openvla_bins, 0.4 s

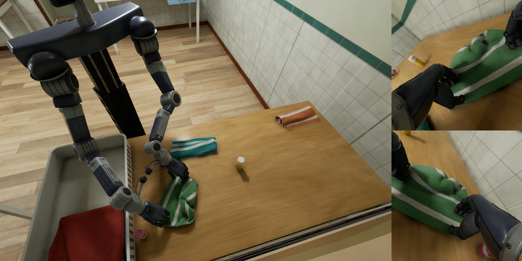R -164 399 842, 12 55 83, 92 25 -30, 35, tips 15 22 124, 21 72 125, 4 72 125, -13 72 122, -27 75 109. L -94 262 943, 5 68 73, -92 -25 30, 35, tips 15 -22 125, 21 -72 126, 4 -72 126, -12 -72 122, -27 -75 110. Base. Camera 1733, -1 -59 -80

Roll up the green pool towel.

129 130 132 128 128 128 94 128 128 128 128 128 128 128 128 128 128 128 128 128 128 128 128 131 132 128 128 128 94 128 128 128 128 128 128 128 128 128 128 128 128 128 128 128 128 128 128
